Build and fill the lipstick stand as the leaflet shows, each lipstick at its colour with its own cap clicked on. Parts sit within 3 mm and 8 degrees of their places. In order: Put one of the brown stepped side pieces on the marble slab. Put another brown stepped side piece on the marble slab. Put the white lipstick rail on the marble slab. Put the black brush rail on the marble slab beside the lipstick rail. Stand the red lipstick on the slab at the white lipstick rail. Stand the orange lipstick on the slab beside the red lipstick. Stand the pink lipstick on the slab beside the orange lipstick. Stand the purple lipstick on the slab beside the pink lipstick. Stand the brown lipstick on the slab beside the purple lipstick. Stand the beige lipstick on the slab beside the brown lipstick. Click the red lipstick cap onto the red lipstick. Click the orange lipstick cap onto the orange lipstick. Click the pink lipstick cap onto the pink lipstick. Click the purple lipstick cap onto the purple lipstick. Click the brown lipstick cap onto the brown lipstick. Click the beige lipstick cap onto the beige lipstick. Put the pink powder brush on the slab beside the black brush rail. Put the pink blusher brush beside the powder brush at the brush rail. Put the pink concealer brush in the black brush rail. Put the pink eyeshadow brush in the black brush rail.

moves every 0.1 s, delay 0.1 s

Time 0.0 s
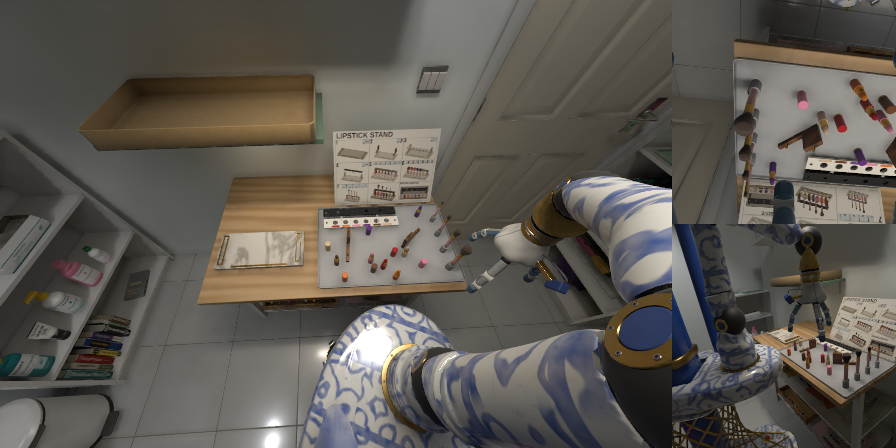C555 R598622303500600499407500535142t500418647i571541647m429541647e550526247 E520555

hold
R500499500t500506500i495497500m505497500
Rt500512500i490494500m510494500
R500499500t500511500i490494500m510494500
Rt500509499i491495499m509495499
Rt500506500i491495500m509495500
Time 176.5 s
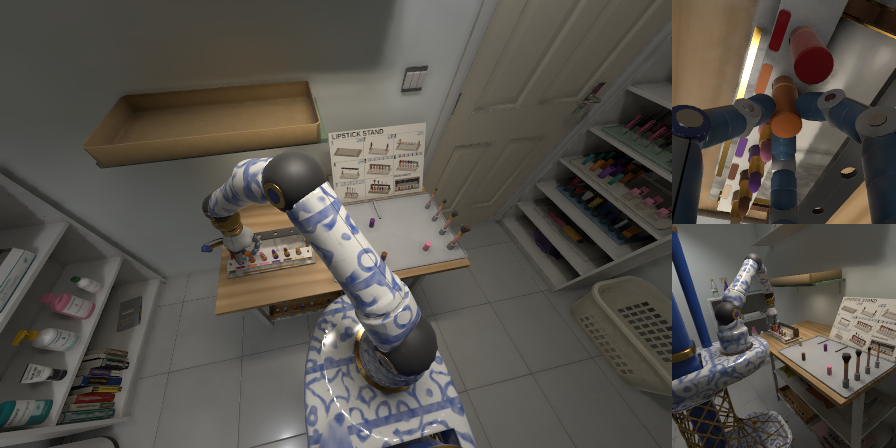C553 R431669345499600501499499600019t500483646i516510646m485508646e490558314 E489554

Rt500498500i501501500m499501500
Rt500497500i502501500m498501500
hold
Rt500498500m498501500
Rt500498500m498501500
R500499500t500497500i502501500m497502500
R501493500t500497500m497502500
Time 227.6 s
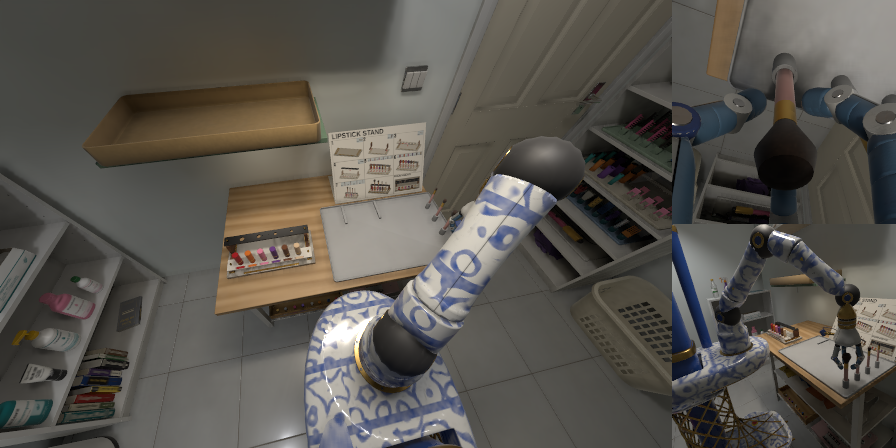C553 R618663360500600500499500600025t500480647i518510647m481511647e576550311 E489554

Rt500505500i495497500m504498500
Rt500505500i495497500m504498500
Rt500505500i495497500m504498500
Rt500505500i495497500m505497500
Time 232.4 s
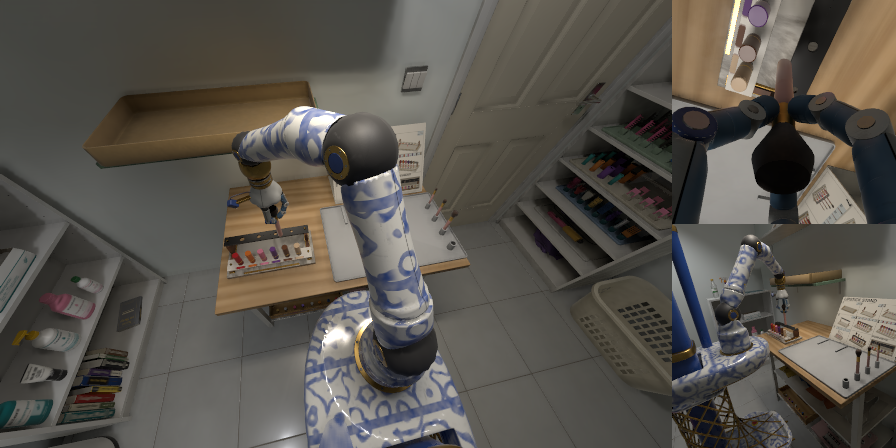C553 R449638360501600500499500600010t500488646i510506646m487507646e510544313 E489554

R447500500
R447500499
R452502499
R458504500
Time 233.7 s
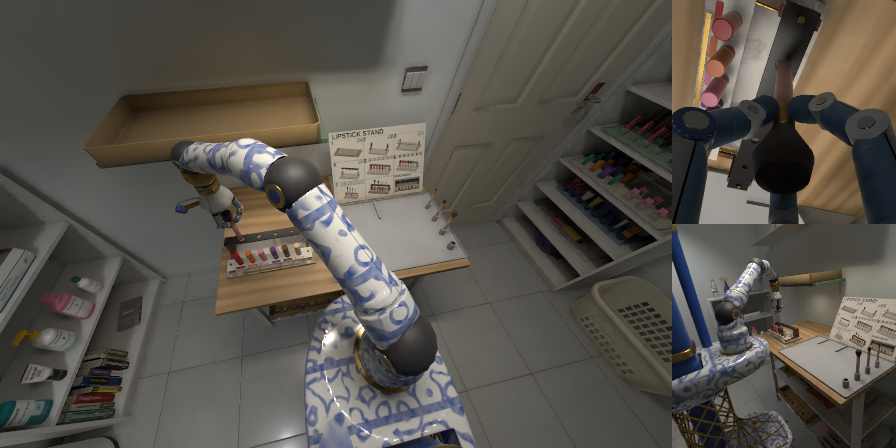C553 R420643360500600501499499600010t500488646i510506646m487507646e488563318 E489554

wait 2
R500500500
R500501499500500498500
R500502499
R499503500501500499500
R500503500
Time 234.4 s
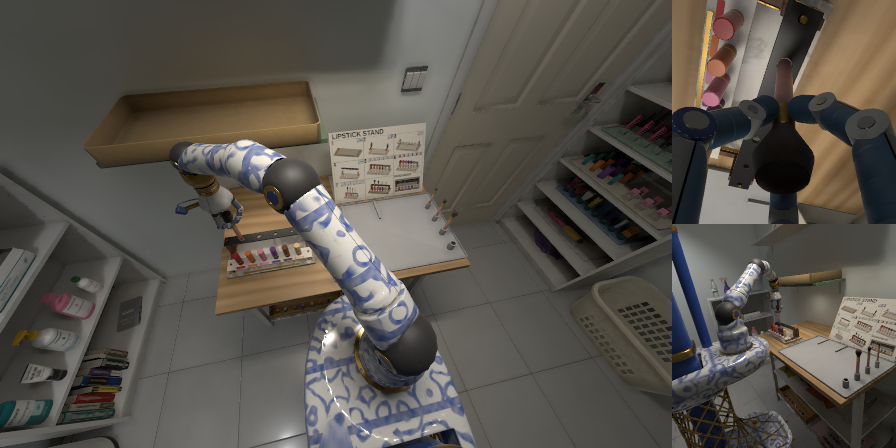C553 R420644360503600501499499600010t500488646i510506646m487507646e487564318 E489554

R500504500m512493494
R500504500
R500504500
hold
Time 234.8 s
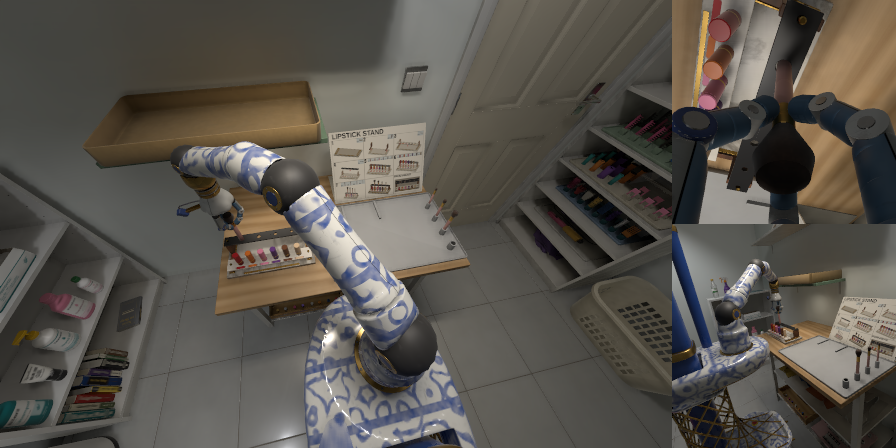C553 R420646360503600501499499600010t500488646i510506646m487507646e487564318 E489554

hold
R500500500
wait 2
R500505500
R501511500
R500517500
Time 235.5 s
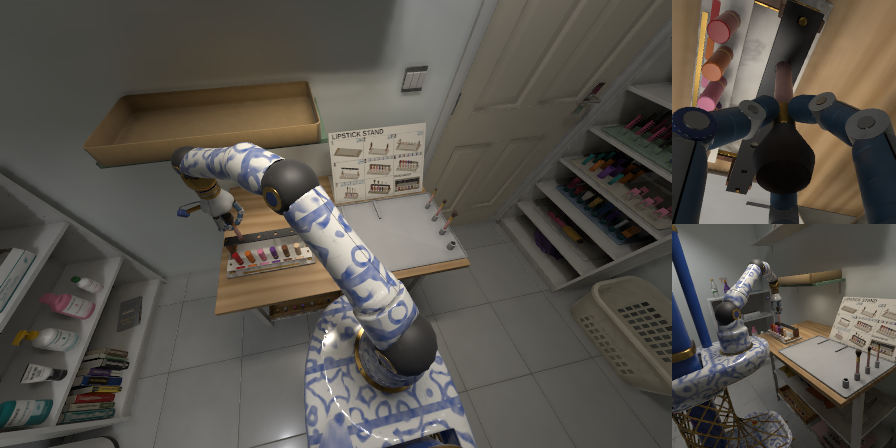C553 R420648360503600501499499600010t500488646i510506646m487507646e486565319 E489554

R500520500
R500521500
R501520500
R501516500
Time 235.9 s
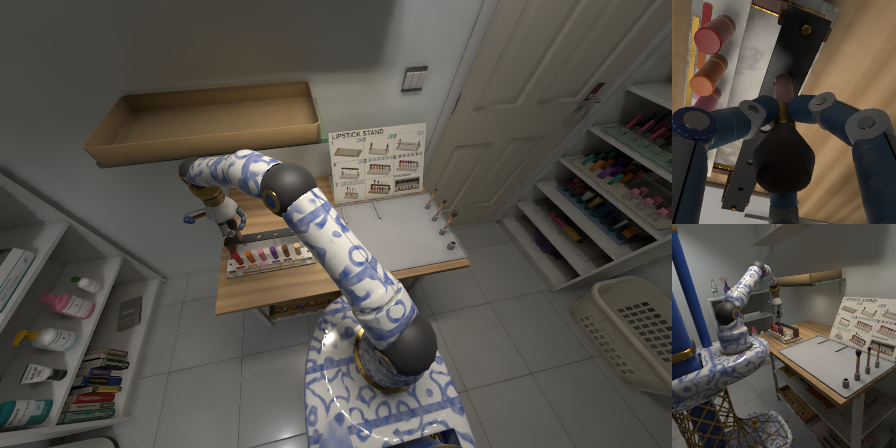C553 R420656360503600501499499600010t500488646i510506646m487507646e485568320 E489554

R500511500
R500506500500500500500
R500503500
hold
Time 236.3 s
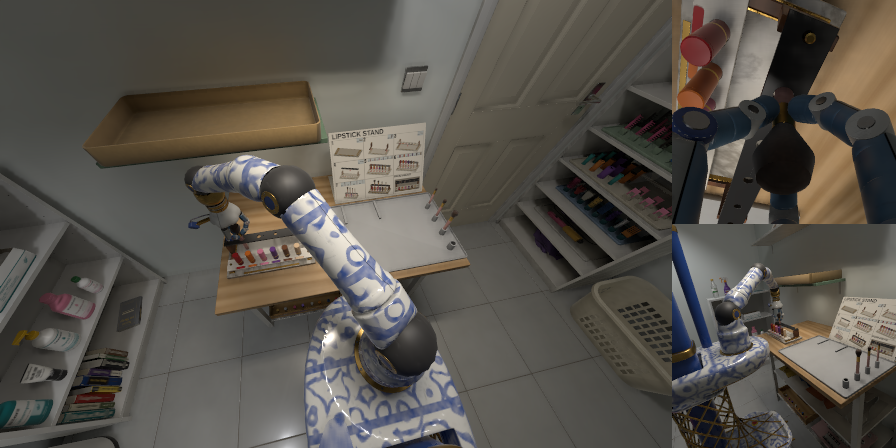C553 R420661360503600501499499600010t500488646i510506646m487507646e484569321 E489554

hold
R500500500
hold
hold
hold
R500500500
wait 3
Rt500506497i492496496m509495495
Rt500502499i498499499m503499499
Rt500499500i501500500m499500500
Rt500499500i501501500m499500500
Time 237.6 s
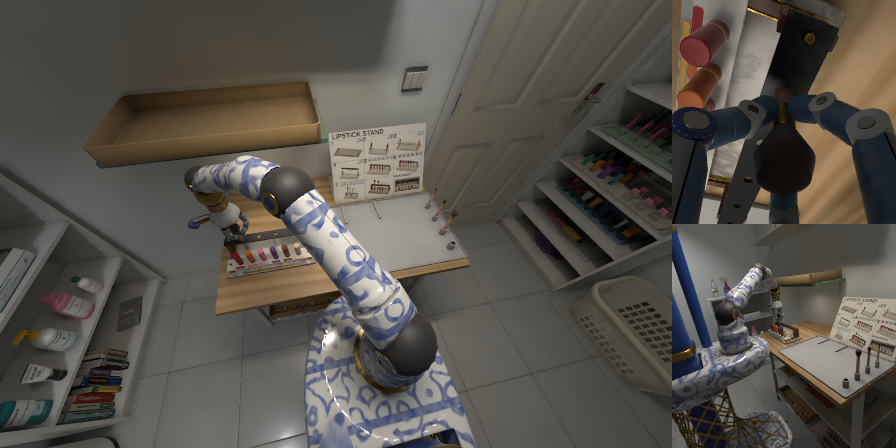C553 R420660360503600501499499600012t500487646i511506647m486508646e484570320 E489554

Rt500498500i501501500m498501500
Rt500498500i502501500m498501500
Rt500496500i503502500m497502500
Ri504502500
Rt500497500i503502500m499500500
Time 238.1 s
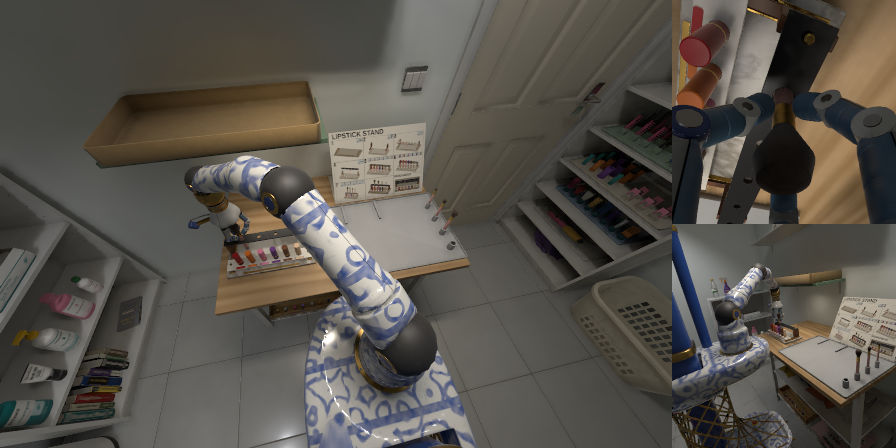C553 R420661360503600501499499600021t500482646i515509647m483510647e484570320 E489554

hold
R500498500t500496500i503502500m499501500
R501492500t500491500i508505500m494504500
R501484500t500490500i509505500m492505500
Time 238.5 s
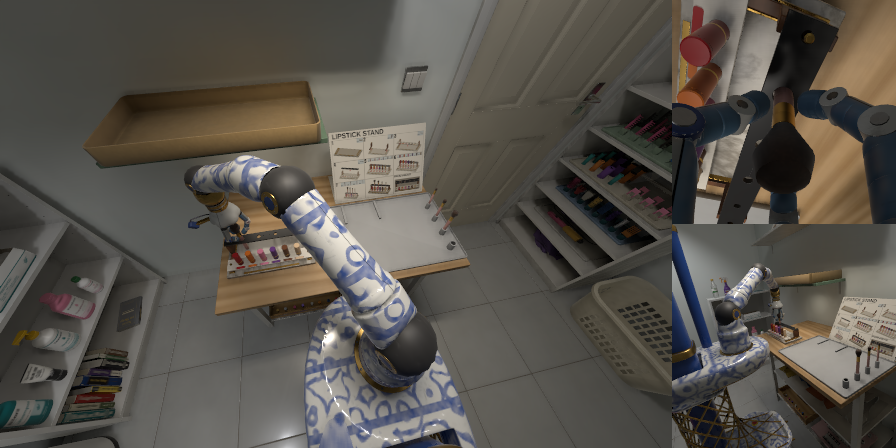C553 R420659360503600501499499600027t500478646i518511647m481511647e485569320 E489554

R501473499
R503465500
R512463501
R524467503t500503500i497499500m502499500
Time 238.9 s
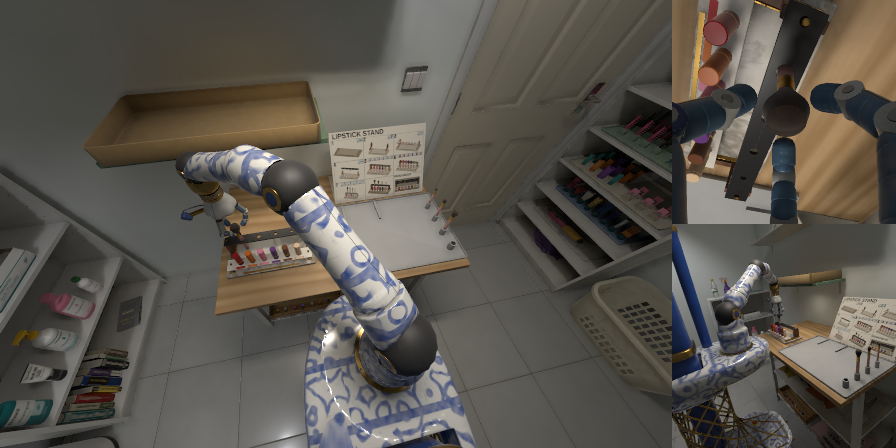C553 R423646360502600501499499600042t500471646i525514647m475514647e488562318 E489554

R539480504i495498499m504498499
R550493505t500506498i491495497m509495497
R554499505t500501500i499499500m501499500
R554500505t500503499i496497499m504498499
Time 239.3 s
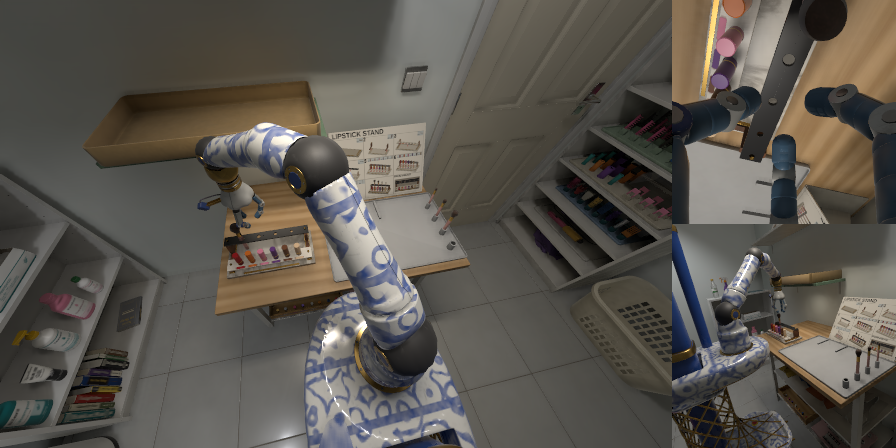C553 R445641362502600501499499600031t500475646i520511645m480511645e502550315 E489554

R554500505t500499501i503502501m497502501
R555500506t500499501m498501501
R555500506i503502501
R555500506
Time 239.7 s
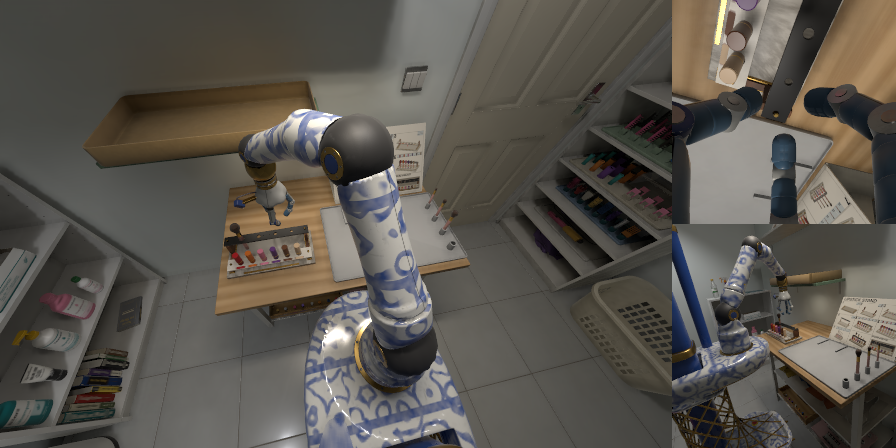C553 R466641364502600501499499600034t500474646i521513646m478512646e515541311 E489554

R555499506
R554499506
R554500505
R555500505
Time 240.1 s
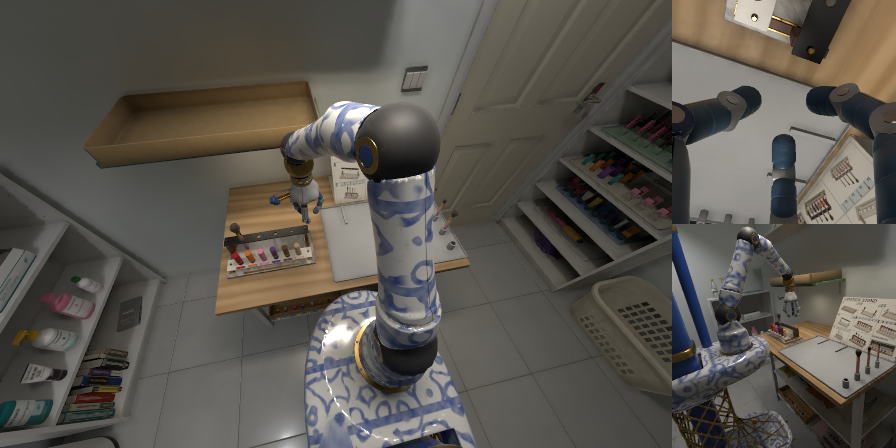C553 R489641366502600501499499600035t500474647i522513646m478513646e525536306 E489554

R555500506
R554500506e521496495
R554500506
R555499506
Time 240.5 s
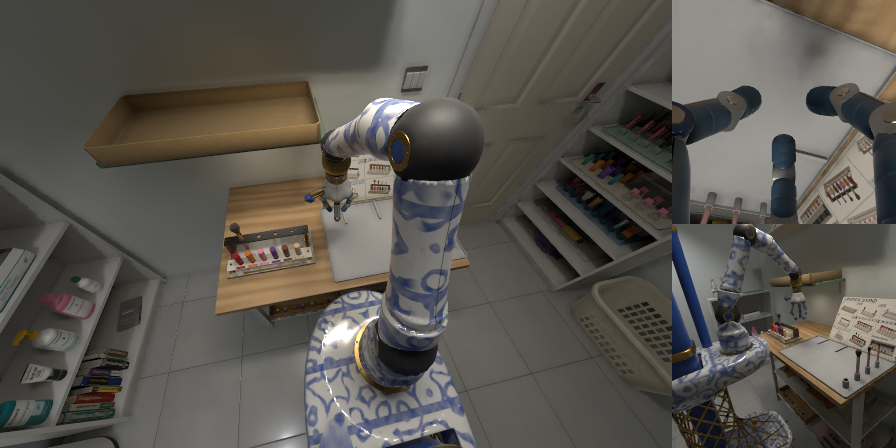C553 R516641369501600500499500600035t500474647i522513646m478513646e534534303 E489554

R555499505
R555500505
R554500505500500500500
R554500506
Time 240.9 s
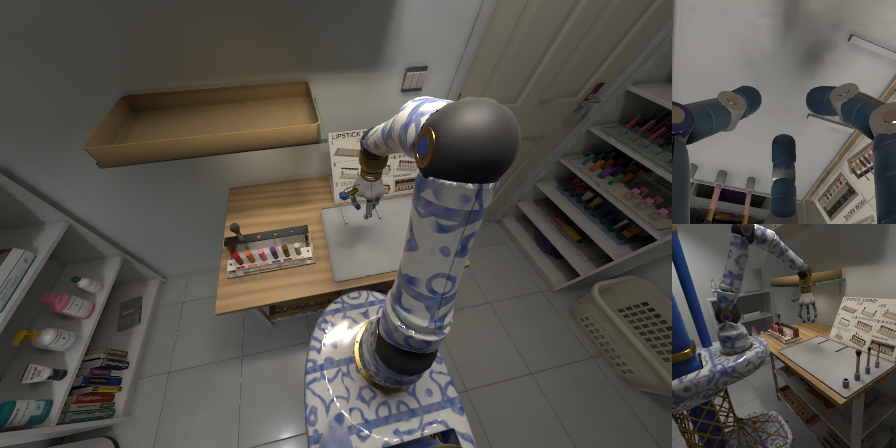C553 R537641370501600500499500600035t500474647i522513646m478513646e541534302 E489554

R555500506
R555500506
R554500505
R555500505
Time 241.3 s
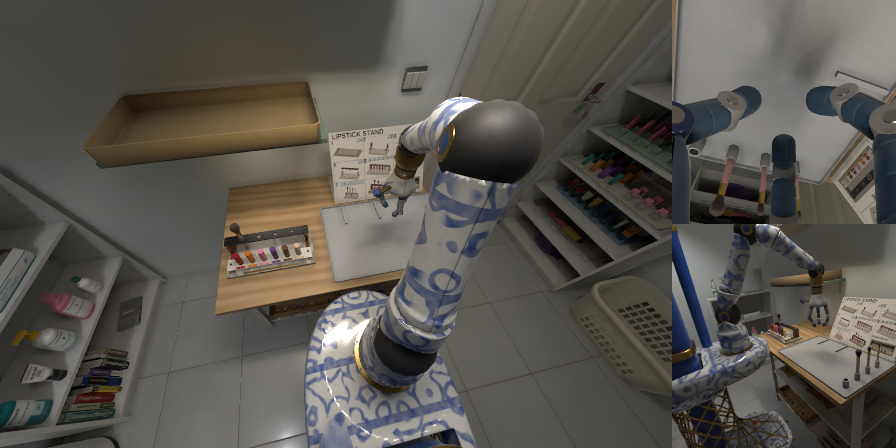C553 R563641373500600500499500600035t500474647i522513646m478513646e549535304 E489554

R555500505
R555500505
R554500505
R554500505
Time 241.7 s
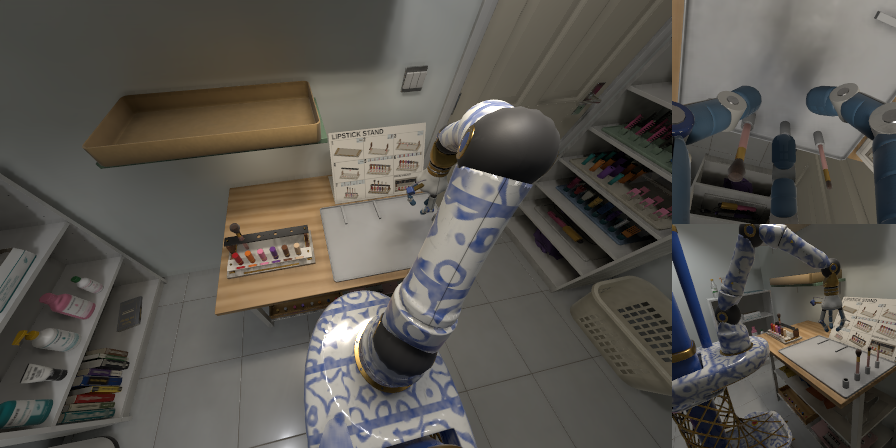C553 R584641375500600500499500600035t500474647i522513646m478513646e558540308 E489554

R554500505500500500500
R553501505
R549507505
R541512504
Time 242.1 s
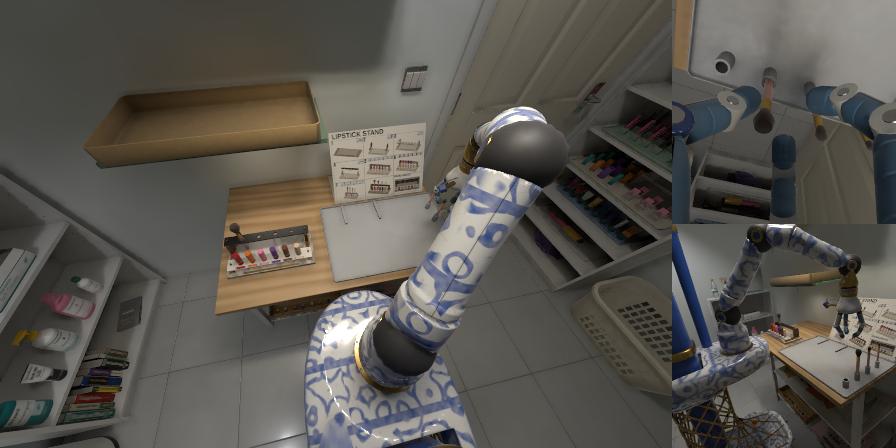C553 R607642377500600499499501600035t500474647i522513646m478512646e569547313 E489554

R527516503
R513517502500500499500
R505512500
R502506500
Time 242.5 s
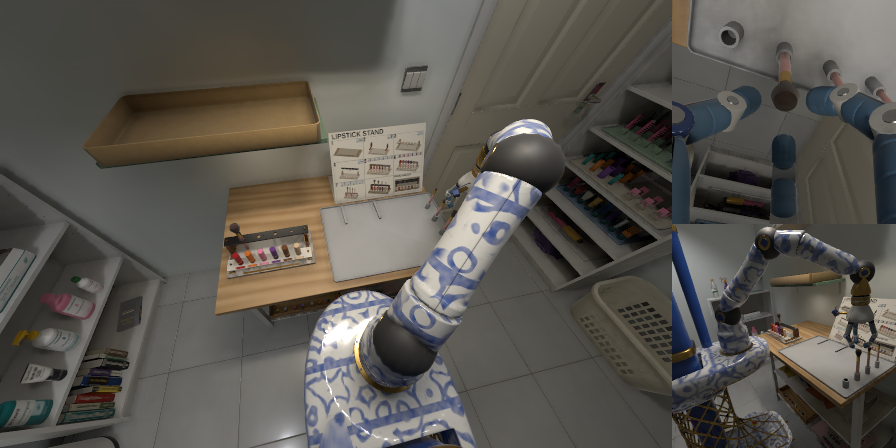C553 R614648377500600499499501600035t500474647i522513646m478513646e574552316 E489554

hold
hold
R499501500
R499508501
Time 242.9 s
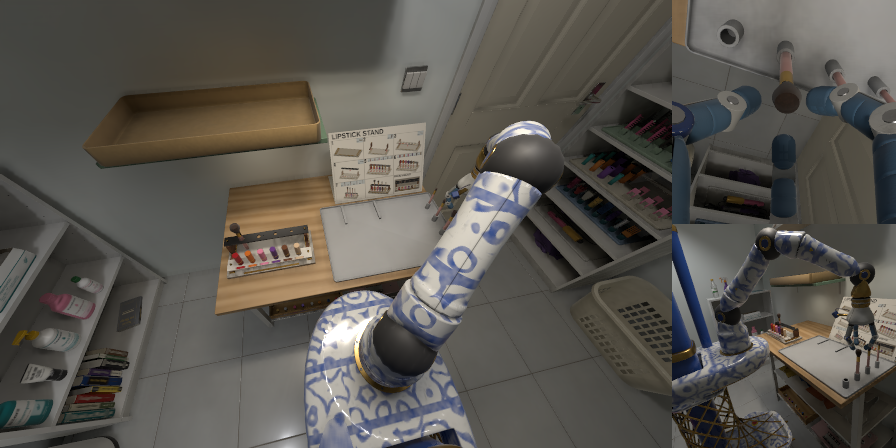C553 R615649377500600499499501600035t500474647i522513646m478513646e574552316 E489554

R500516501e506506502
R500519501
R500519500
R499519500
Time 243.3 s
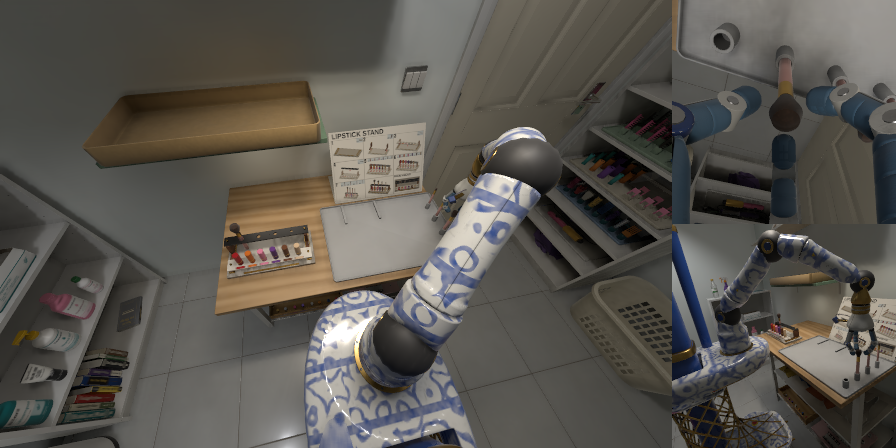C553 R615658378500600499499501600035t500474647i522513646m478513646e576555318 E489554

R500519500t500503500i498499500m502499500
R500513500t500505500i496497500m504498500
R500508500t500505500
R500504500t500505500i496497500m504498500
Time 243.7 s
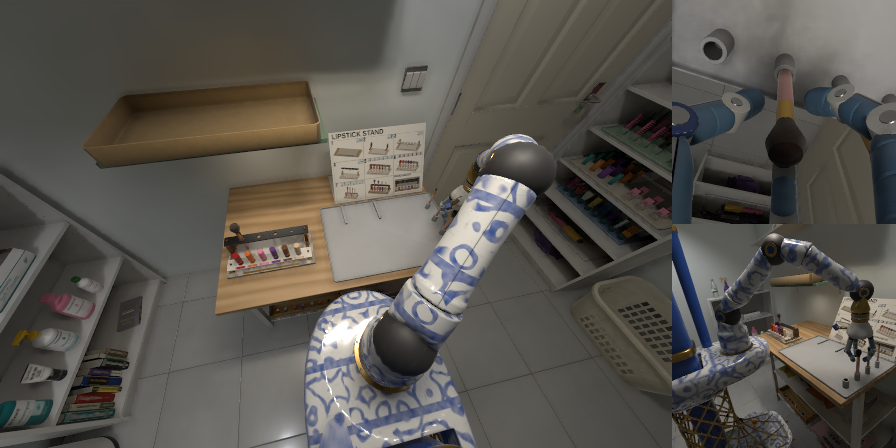C553 R615663378500600499499501600028t500478647i519511647m481511647e577558319 E489554

Rt500505500i496498500m504498500
Rt500505500i496498500m504498500
Rt500505500i496498500m504497500
Rt500505500i496498500m504497500
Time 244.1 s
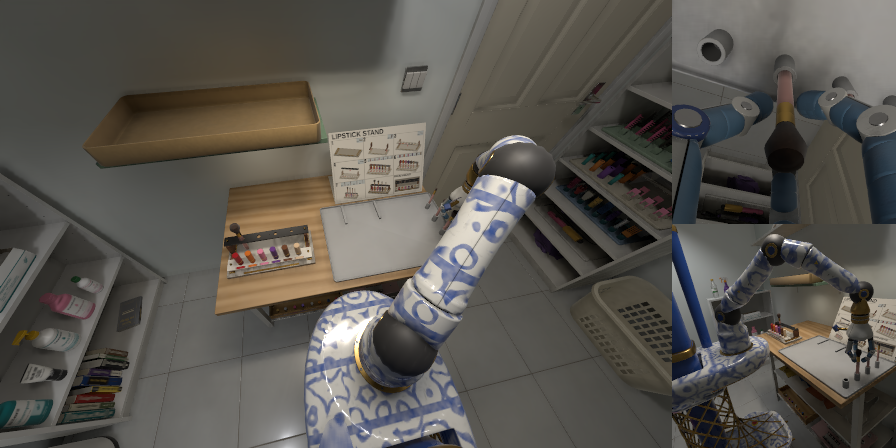C553 R615663378500600499499501600017t500484647i515509647m485509647e577558319 E489554

Rt500505500i496498500m504497500
Rt500505500i496497500m505498500
Rt500505500i495497500m505498500
Rt500502499i497498498m503498498
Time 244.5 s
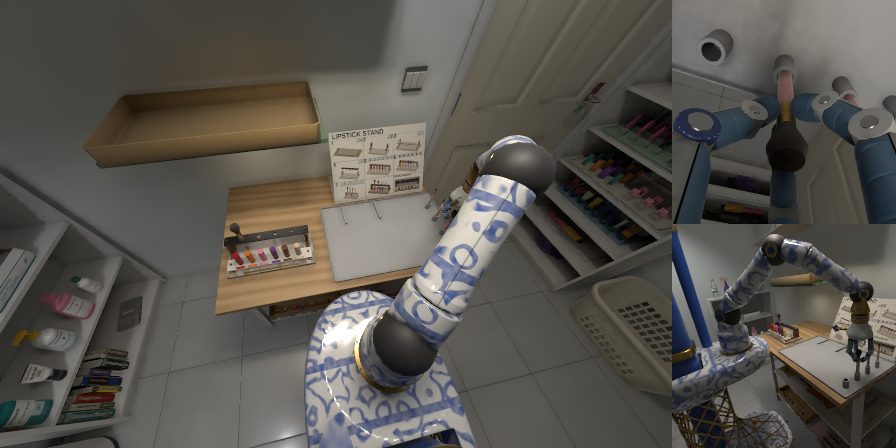C553 R615663378500600499499501600010t500489648i512507648m488507648e577558319 E489554

Rt500505496i492496495m508495495
R500499500t500509494i488493492m512493492
R500494500i488493492
R500488500i488493493
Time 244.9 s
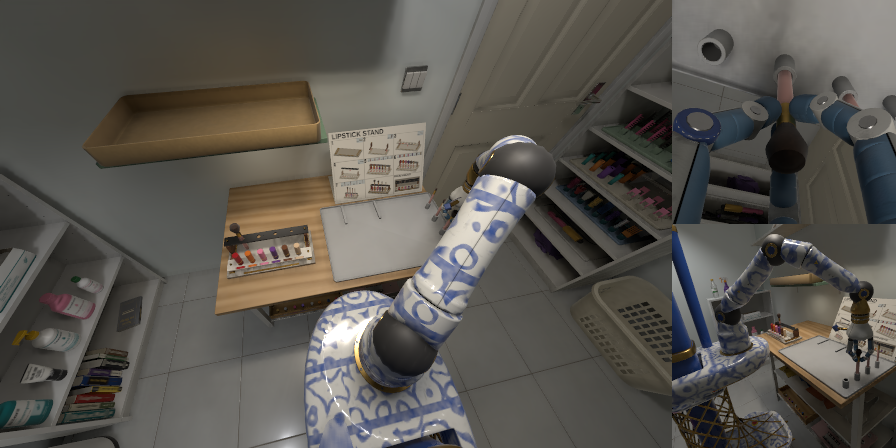C553 R615662377500600499499501600008t500489646i511506646m489506646e577557319 E489554

R500481500
R499474500
R493464499
R485459498
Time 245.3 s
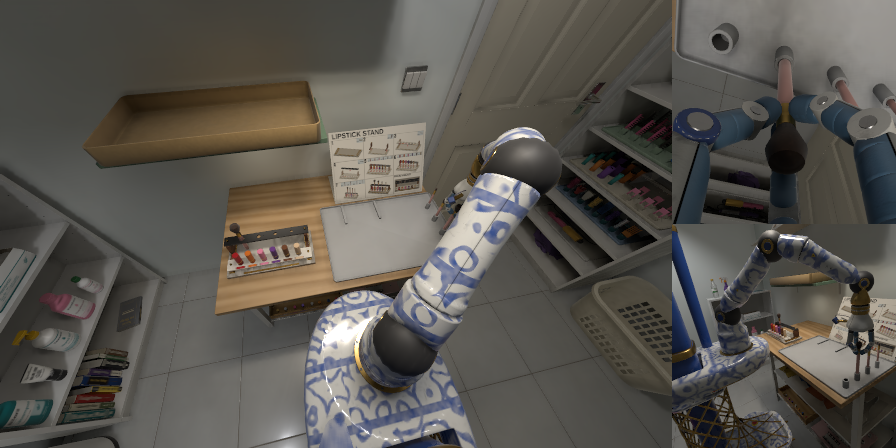C553 R613651377501600500499500600008t500489646i511506646m489506646e574552316 E489554

R471463497
R459472496
R450482496
R447490495
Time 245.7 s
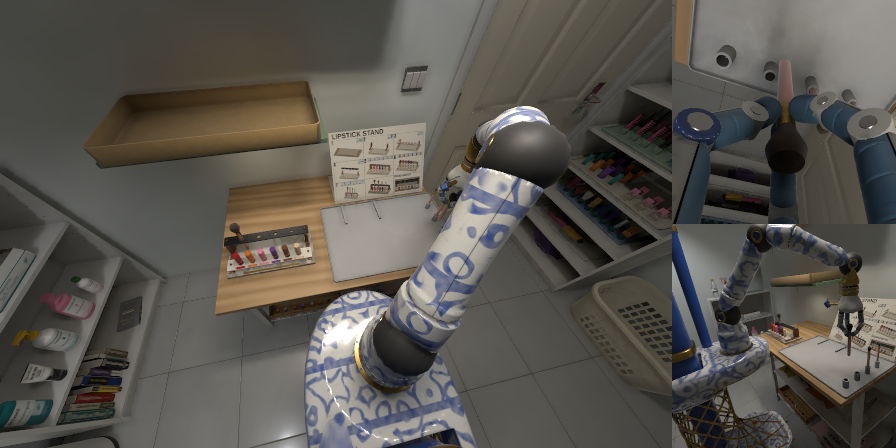C553 R594638376501600500499500600008t500489646i511506646m489506646e563543310 E489554

R446496495
R446499495
R446500495
R446499495500500501500
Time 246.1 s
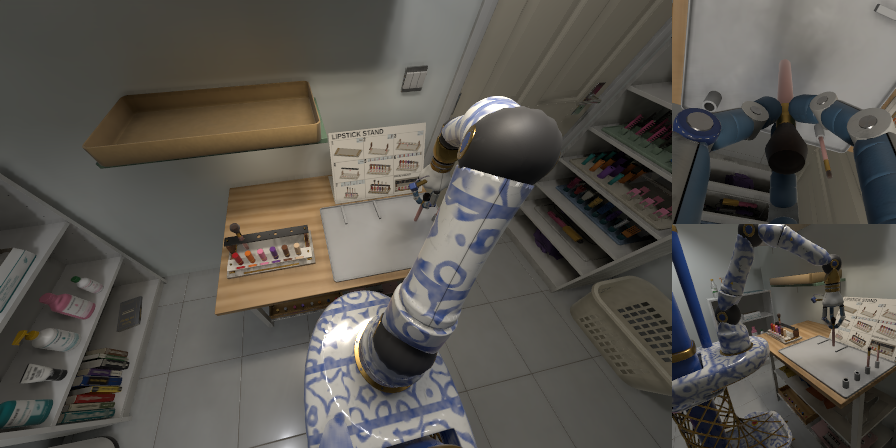C553 R574637374501600500499500600008t500489646i511506646m489506646e553537305 E489554

R445499495
R445500495
R446500495
R446500495
